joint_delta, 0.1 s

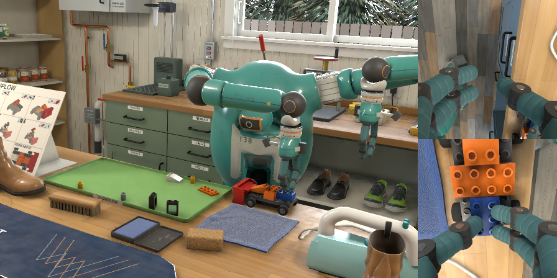R joints 103 16 -75 67 94 -88 -87, 467 102 73, 0 1 -100, -94 34 0, 8, tips 0 -13 145, 12 12 147, -12 12 147. L joints 106 89 -83 113 -71 89 25, 401 314 172, 0 0 -100, 94 -35 0, 18, tips 0 18 146, 12 -18 147, -12 -16 147. Torso joints 479. Base. Camera 1728 71 541, -95 -15 -26, -17 99 4

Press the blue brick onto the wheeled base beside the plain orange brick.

R494497496498495505499492t500514493i500487495m500488495 L501500501499500501499501t500500500i500500500m500500499 B500500500
